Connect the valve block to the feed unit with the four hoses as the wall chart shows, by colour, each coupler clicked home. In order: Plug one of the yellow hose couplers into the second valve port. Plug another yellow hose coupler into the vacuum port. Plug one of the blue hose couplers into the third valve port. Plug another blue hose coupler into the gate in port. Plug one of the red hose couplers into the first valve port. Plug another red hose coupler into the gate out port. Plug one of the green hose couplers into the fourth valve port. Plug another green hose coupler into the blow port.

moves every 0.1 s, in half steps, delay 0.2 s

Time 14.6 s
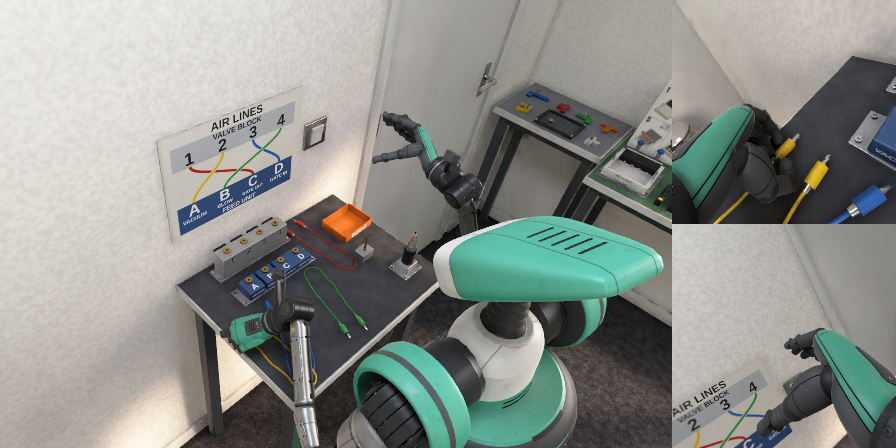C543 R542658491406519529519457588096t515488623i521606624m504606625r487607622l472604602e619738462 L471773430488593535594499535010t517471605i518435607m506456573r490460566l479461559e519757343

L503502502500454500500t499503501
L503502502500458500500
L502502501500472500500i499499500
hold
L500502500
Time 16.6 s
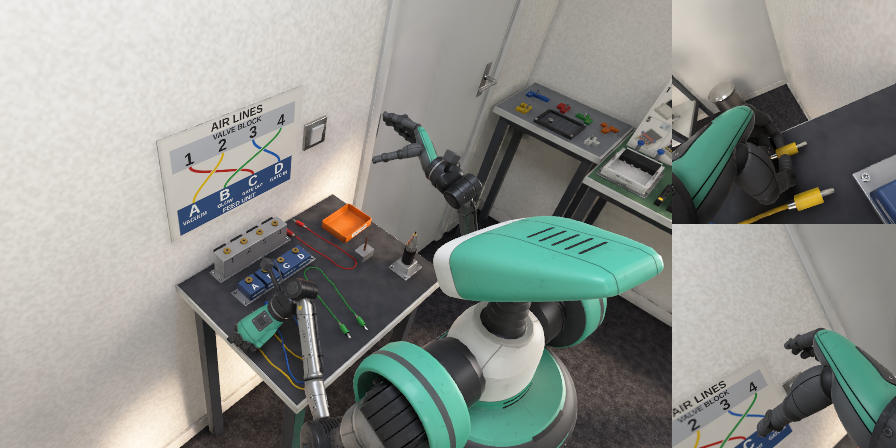C543 R542658491406519529519457588096t515488623i521606624m504606625r487607622l472604602e619738462 L471773430474593527571499570001t518466605i519443606m506456572r490460564l479461557e523756357

L507422505490512508500t501491496i501509496m500500497l500500498e498494525
L513398509480524515500m500500497r500500497l500500498e516496537
L524396514471536521500t501490495i500510494m500500497l500500498e520496535
L534406521465542527500t502487493i503513492m500500497r500499497l500499498e504494522
L540420523461546529500t502485492i503514491m500500497l500499498e484492509
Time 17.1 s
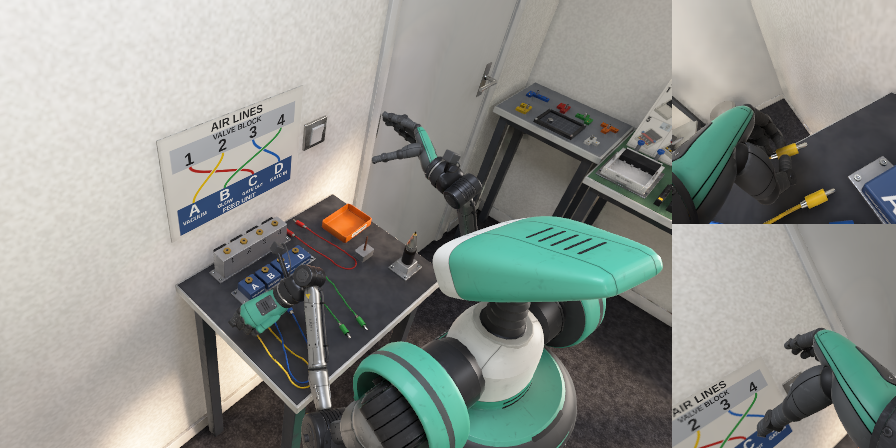C543 R542658491406519529519457588096t515488623i521606624m504606625r487607622l472604602e618738462 L473756431471593522578510562001t517466606i518443608m506456567r490460560l479461554e524755361

L540428523460548531500t503483490i504516489
L540436523461548529500t503481488i504518487m500499498r499499499l500499499
L539442522463548530500t503479487i504519486
L538446519463548530500r500499499l500499499
L536446518461548529500r500499499
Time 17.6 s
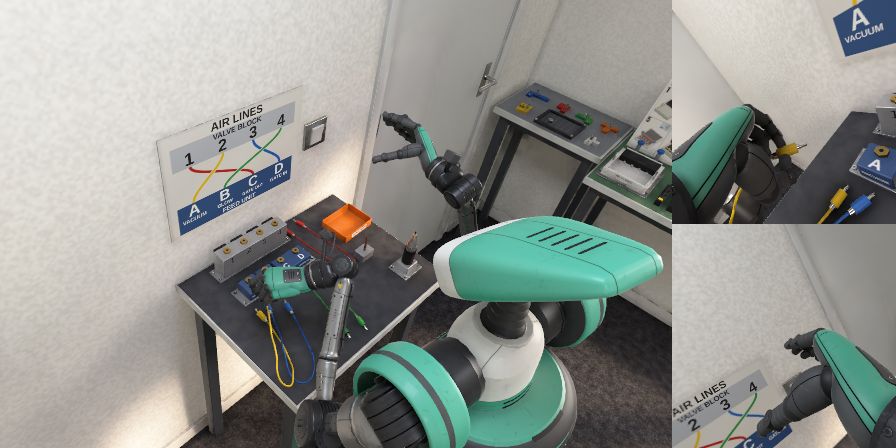C543 R542658491406519529519457588096t515488623i521606624m504606625r487607622l472604602e618738462 L482737436452588507587546517001t518465606i519443607m506456563r490459557l478459551e520753365

L535448516461548529500e482496490
L535450516462550527500e502506489
L535450516462548527500e503506488
L535450516463548530500e502504489
L533450515463548530500e498502489
